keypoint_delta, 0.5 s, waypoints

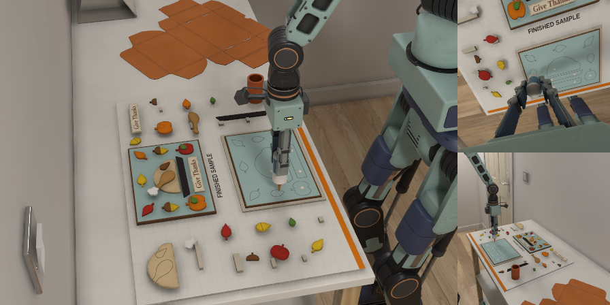R 104 906 1002, 1 100 0, -19 0 98, 30. Base. Camera 1018, 0 66 75, 100 1 0

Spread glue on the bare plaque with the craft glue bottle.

R497503500498500504500500495 B500500500
